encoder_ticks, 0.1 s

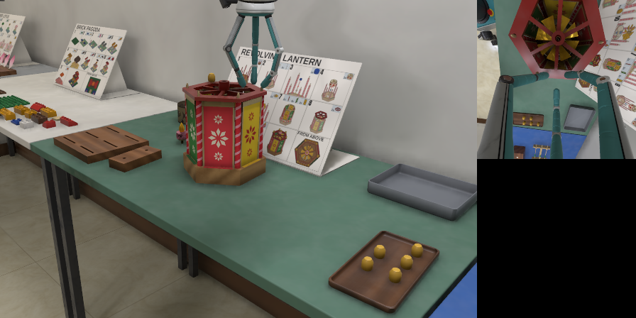R joints 90 76 -79 111 92 -98 78, 508 -449 240, 0 0 -100, 74 -67 0, 39, tips 0 -25 199, 23 13 199, -22 13 199. Torso joints 333. Base. Camera -459 -789 448, 87 34 -36, 37 -93 1
3072,2908,1153,3310,3099,929,2933,39,0,-25,199,23,13,199,-22,13,199,333,0,0,2048

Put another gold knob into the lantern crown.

3037,3000,1147,3327,3081,968,2903,39,0,-25,199,23,13,199,-22,13,199,333,0,0,2048
